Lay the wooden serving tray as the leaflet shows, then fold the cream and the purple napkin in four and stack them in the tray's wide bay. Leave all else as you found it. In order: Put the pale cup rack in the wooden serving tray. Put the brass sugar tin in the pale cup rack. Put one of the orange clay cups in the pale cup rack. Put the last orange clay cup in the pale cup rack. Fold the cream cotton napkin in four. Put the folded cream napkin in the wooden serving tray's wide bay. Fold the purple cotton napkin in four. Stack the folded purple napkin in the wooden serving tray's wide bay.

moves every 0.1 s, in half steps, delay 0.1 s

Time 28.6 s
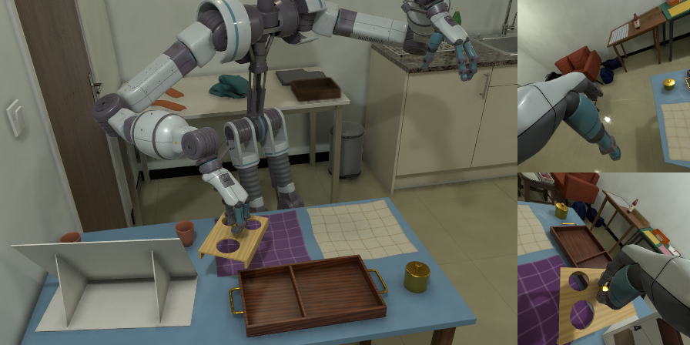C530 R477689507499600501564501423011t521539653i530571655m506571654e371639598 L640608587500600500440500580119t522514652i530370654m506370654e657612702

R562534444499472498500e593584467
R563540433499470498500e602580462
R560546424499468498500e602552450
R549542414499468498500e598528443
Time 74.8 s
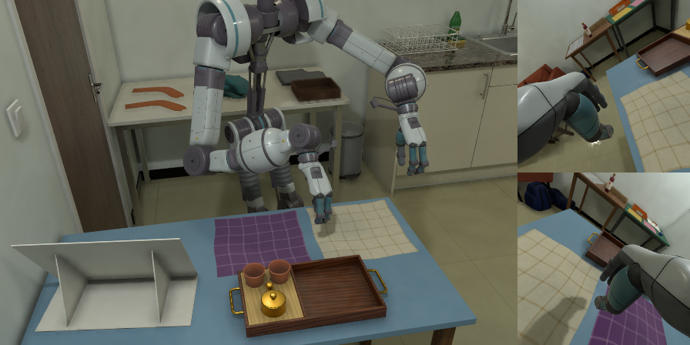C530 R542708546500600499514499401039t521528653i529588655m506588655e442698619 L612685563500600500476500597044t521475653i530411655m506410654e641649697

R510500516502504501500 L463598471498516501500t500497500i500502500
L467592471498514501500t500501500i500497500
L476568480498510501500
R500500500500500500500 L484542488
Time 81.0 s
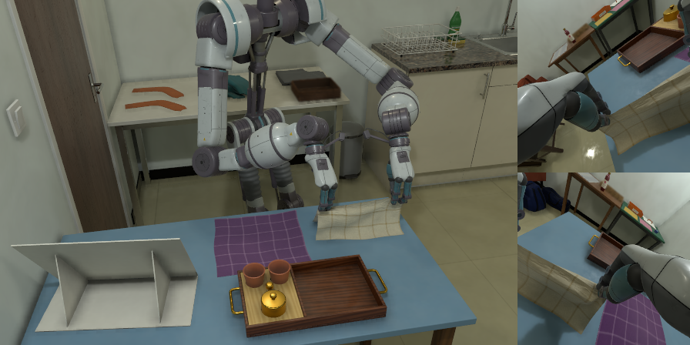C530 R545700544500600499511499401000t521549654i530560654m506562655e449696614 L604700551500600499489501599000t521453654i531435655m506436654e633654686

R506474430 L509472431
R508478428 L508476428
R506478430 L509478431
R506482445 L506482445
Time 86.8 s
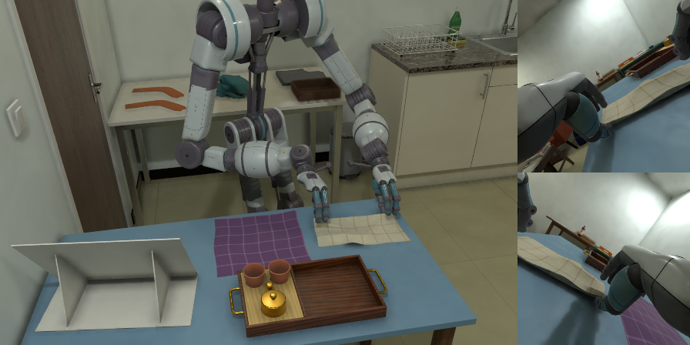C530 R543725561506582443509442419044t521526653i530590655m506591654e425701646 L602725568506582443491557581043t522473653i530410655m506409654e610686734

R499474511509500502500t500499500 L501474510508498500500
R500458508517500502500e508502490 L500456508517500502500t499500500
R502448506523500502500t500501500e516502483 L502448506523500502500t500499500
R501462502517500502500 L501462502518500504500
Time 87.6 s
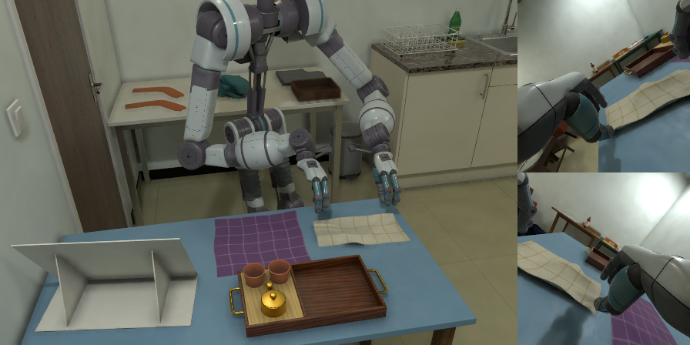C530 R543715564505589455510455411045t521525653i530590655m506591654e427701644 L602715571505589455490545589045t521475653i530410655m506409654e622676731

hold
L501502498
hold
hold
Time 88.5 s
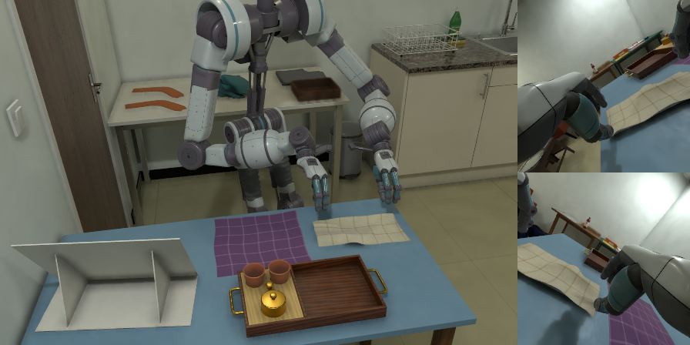C530 R543711563506589455511455412054t521521653i530595655m506596654e427701642 L602711571505589455490545589045t521475653i530410655m506409654e625674730

R520468489509472502500 L486426526523494502500
R521486486511466501500 L483442536532494504500
R523498486511464503500 L480446541535494505500
R523502486511464503500e466466428 L480446543535494507500
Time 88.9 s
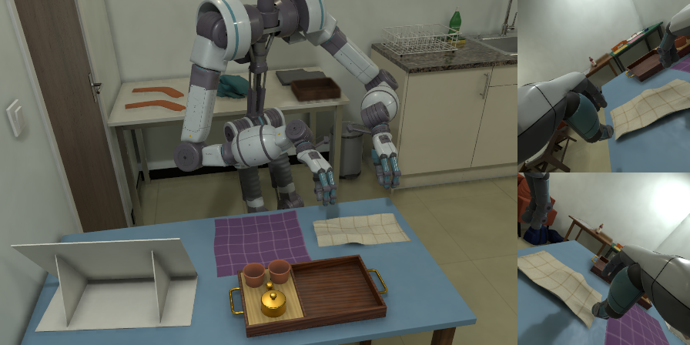C530 R547706562512592462530461413071t521512653i530604655m506604654e423697631 L599698577505596471485529594045t521475653i530410655m506409654e633666726

R525504485511464503500 L480442543537494507500
R525504485511462503500 L484440540535494505500
R523506486511462503500 L487454530528494505500
R523506486509464504500 L491470519519496503500
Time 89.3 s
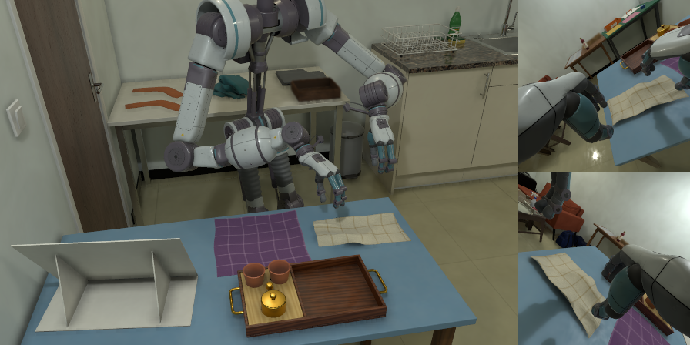C530 R553707559517595473553468422071t521512653i530604655m506604654e418690616 L596687587501600493480507598045t521475653i530410655m506409654e637659718

R525506485510464506500 L494484508
R527504485510464506500 L499494502504500501500
R527504485510464508500
R525504485508464508500
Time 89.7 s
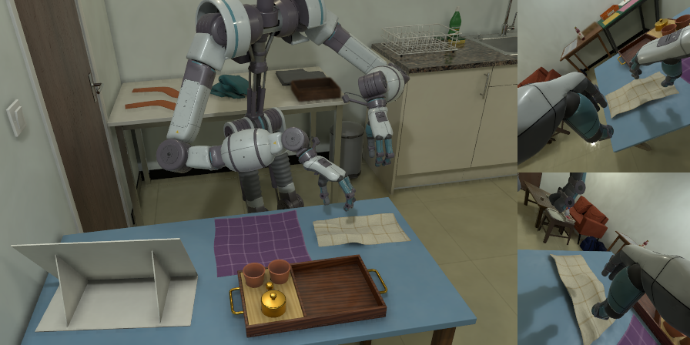C530 R558708557518597483573475436071t521512653i530604655m506604654e417681601 L595684589500600500479500598045t521475653i530410655m506409654e638658715

R525504485508462508500
R525504485508462508500
R527502486506464509500
R527502486506464509500e524454436
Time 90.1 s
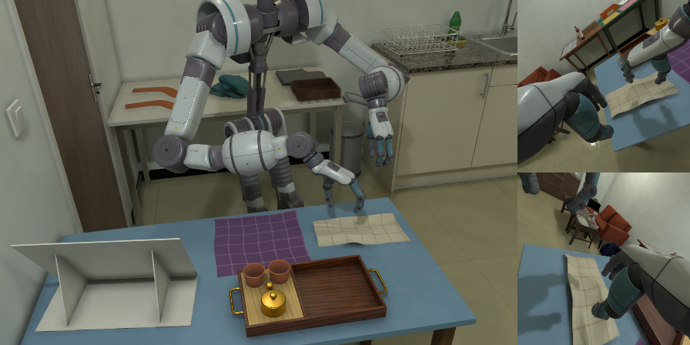C530 R562708555515598491587482453071t521512653i530604655m506604654e419674590 L595684589500600500479500598045t521475653i530410655m506409654e638658715

R527502486506464509500e530456440 L500500500
R527500485505464509500e535460445
R528500488503464510500
R528500488503464510500
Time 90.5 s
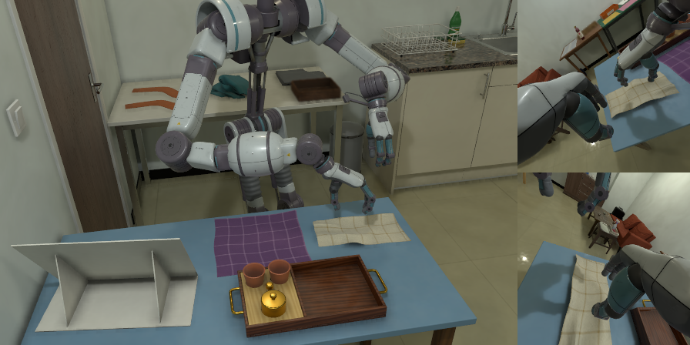C530 R568708552509600497597491480071t521512653i530604655m506604654e427664576 L595684589500600500479500598045t521475653i530410655m506409654e638659715

R528498488503464510500
R527498486503466510500
R522500490502472508500
R517500493502480506500
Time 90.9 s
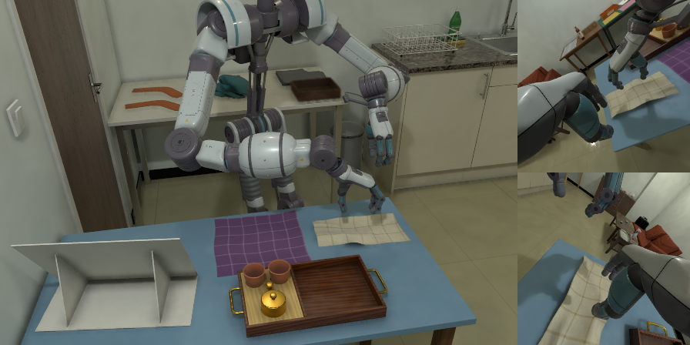C530 R573708550503600499600497502071t521512653i530604655m506604654e435660570 L595684589500600500479500598045t521475653i530410655m506409654e638658715

R507500496499490504500
R502498499
hold
hold
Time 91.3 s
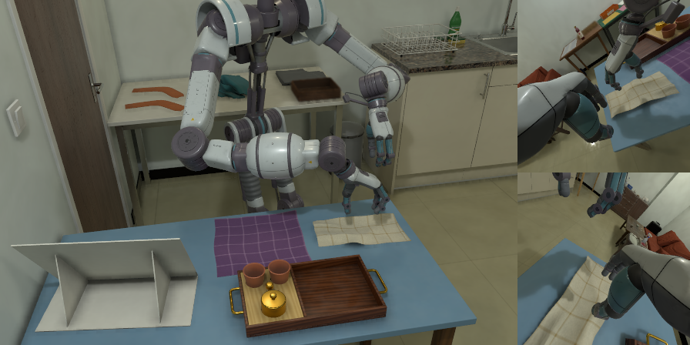C530 R575708549500600499599500511071t521512653i530604655m506604654e440659568 L595684589500600500479500598045t521475653i530410655m506409654e638659715

hold
hold
R499518502
R494550508502506499500
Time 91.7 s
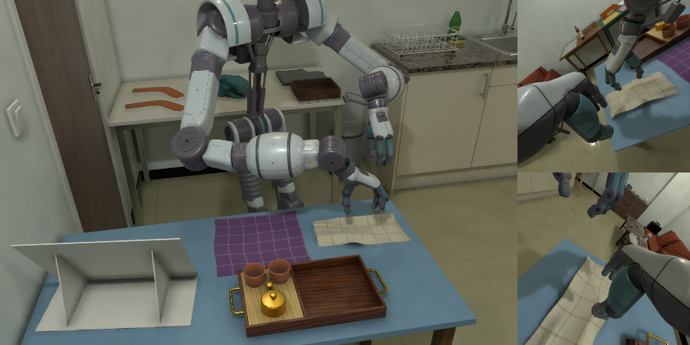C530 R575709549500600499599500511071t521512653i530604655m506604654e439659568 L595684589500600500479500598045t521475653i530410655m506409654e638658715

R490574511502508499500
R492574508500506500500
R497562503
R500560500
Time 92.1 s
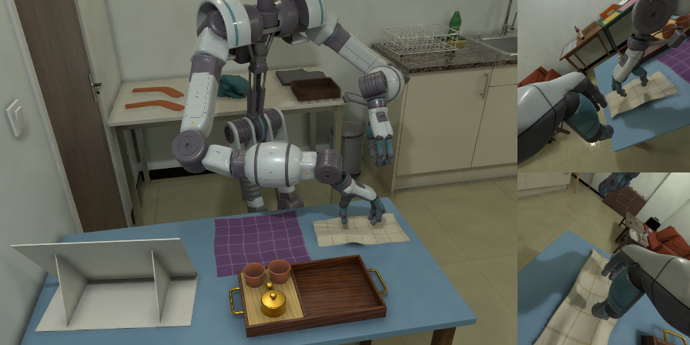C530 R573722551500600500600500507071t521512653i530604655m506604654e438663572 L595684589500600500479500598045t521475653i530410655m506409654e638659715

R501550502
R500530500
R498514501
R498512501i500501500
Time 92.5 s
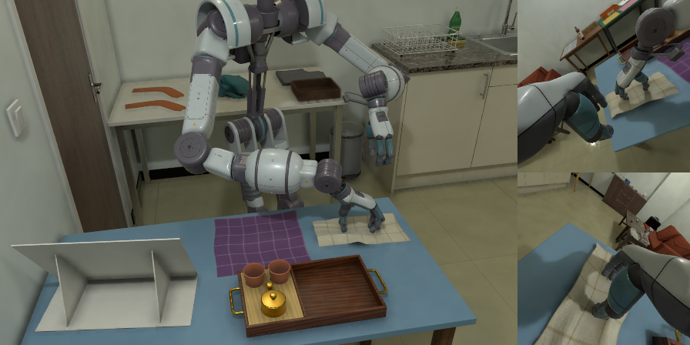C530 R574729551500600500600500507072t521511653i530604655m506603654e439666574 L594683589500600500479500598045t521475653i530410655m506409654e638658715

R498510501
Rm500502501 L501500498
hold
Rt501501500
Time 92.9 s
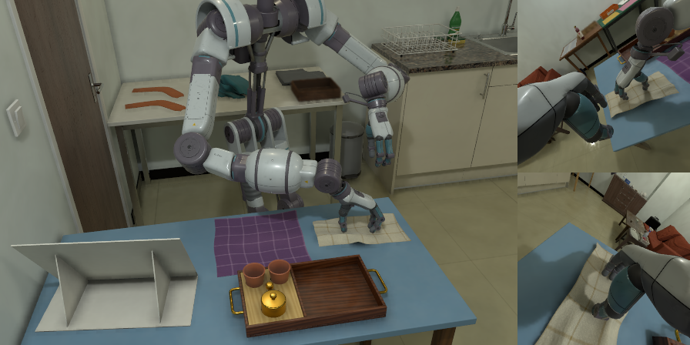C530 R574729551500600500600500507072t521511653i530604655m506604654e439666574 L594684589500600500479500598045t521475653i530410655m506409654e638659715

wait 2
Rt500504500i500497500m500497501
R498508501t500506500i500495500m500496500
Rm500495500
Ri500495500m500495500
Rt501505500i500495500m500496500
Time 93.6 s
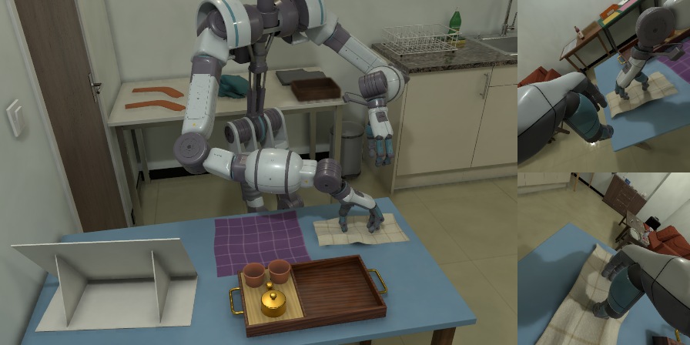C530 R574729551500600500600500507066t521514653i530601655m506600654e439666574 L595684589500600500479500598045t521475653i530410655m506409654e638659715

Ri500495500m500496500
Rt501505500i500495500m500496500
Rt500505500i500495500m500496500
Ri500495500m500496500
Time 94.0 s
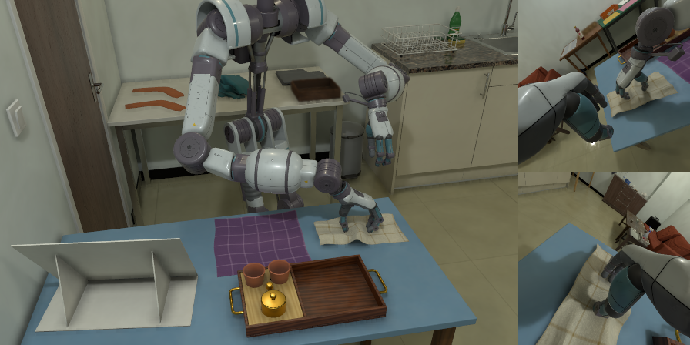C530 R574729551500600500600500507058t521517653i529597655m506594654e439666574 L595684589500600500479500598045t521475653i530410655m506409654e638659715

Rt500505500i500495500m500496500
Ri500495500m500496500
Rt500505500i500495500m500496500
Ri500495500m500496500
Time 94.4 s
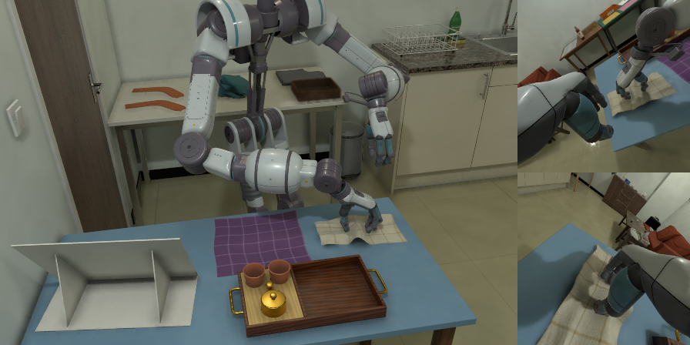C530 R574729551500600500600500507051t521520653i529594655m506590654e439666574 L595684589500600500479500598045t521475653i530410655m506409654e638659715

Rt501505500i500494500m500496500
Ri500494500m500496500
Rt500505500i500494499m500496500
Rt500505500i500494499m500496500
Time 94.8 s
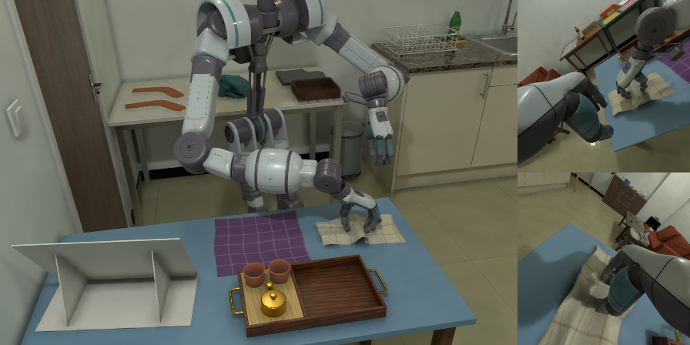C530 R574729551500600500600500507043t521523653i529590655m506585654e439666574 L595684589500600500479500598045t521475653i530410655m506409654e638659715

Ri500494500m500496500
Rt500505500m500496500
Rt500505500i501496500m500496500
Rt500505500i501495500m500496500
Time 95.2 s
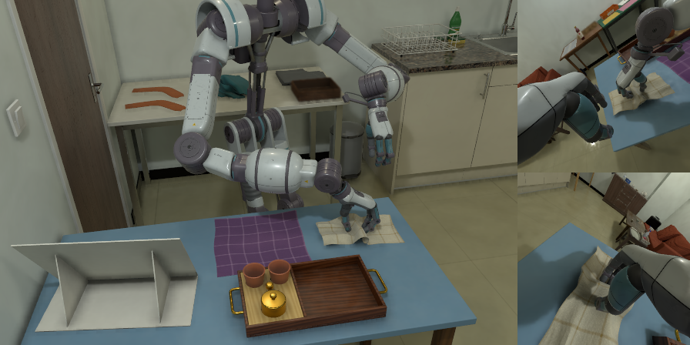C530 R574729551500600500600500507034t521527653i530583655m506580654e439666574 L595684589500600500479500598045t521475653i530410655m506409654e638659715

Rt500505500i500495500m500496500
R500510500500500500500t500506500i500495500m500496500
Rt501506500i500495500m500496500
R499508498t501506500i500495500m500496500
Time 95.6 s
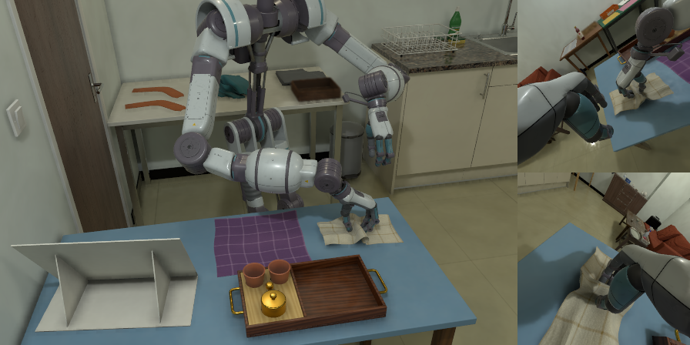C530 R574729551500600500600501507024t521531653i530577655m506575654e439666574 L594683589500600500479500598045t521475653i530410655m506409654e638659715

Rt501506500i500495500m500496500
R500510500500500500500t500506500i500495500m500496500
R500510500t500506500i500494500m500496500
R500508500t500507500i500494500m500496501
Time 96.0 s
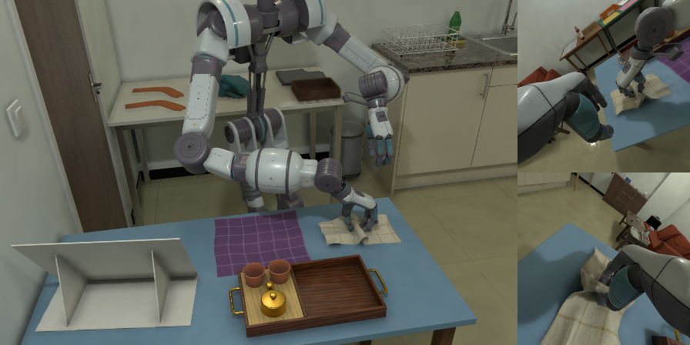C530 R574729551499600500600501507014t521536654i530571655m506570654e439666574 L594683589500600500479500598045t521475653i530410655m506409654e638659715

R500508500501500502500t501504499i500494499m500495500
Rt501502499i500493499m500495499
R499510498500500500500i500498499m500494499
Rm500494500
